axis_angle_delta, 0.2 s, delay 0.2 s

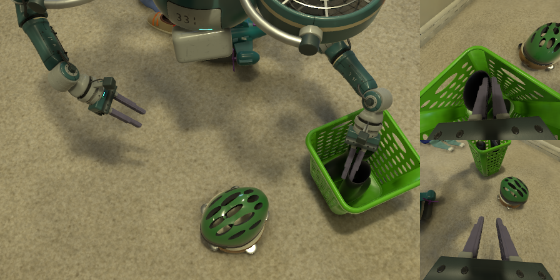R 286 -142 339, -4 64 -76, 100 0 -5, 28. L 288 448 224, 64 -6 -76, -15 -99 -5, 7. Camera 726 217 1344, -38 -14 -92, -23 97 -5

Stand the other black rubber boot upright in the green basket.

right position: 0.0 0.1 0.0
left position: 0.0 0.1 -3.7; rotation: 0.08 0.60 0.79 0.1; gripper: 2.8
